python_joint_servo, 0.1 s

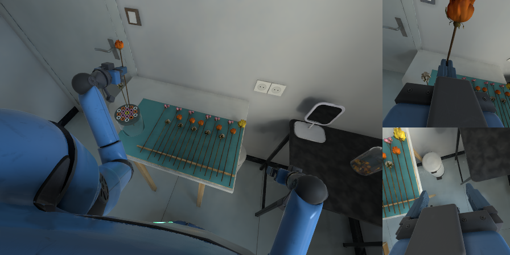R joints 1 -9 134 0 -93 -1, 459 -220 179, 53 0 -85, 0 -100 0, 94. L joints 46 24 111 36 -76 -28, 587 552 376, 92 12 -38, 12 -99 -1, 4. Torso joints 737. Base. Head 22 54. Camera 98 28 833, 55 22 -81, 37 -93 0
right.servo_j([0.013, -0.161, 2.341, 0.003, -1.618, -0.009])
right.gripper.move(0.094)
left.servo_j([0.799, 0.417, 1.933, 0.637, -1.319, -0.489])
left.gripper.move(0.004)
torso.move(0.737)
base.move(0.000, 0.000, 0.000)
head.move(0.383, 0.943)

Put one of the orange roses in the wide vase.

left.servo_j([0.814, 0.404, 1.858, 0.709, -1.175, -0.568])
left.gripper.move(0.000)
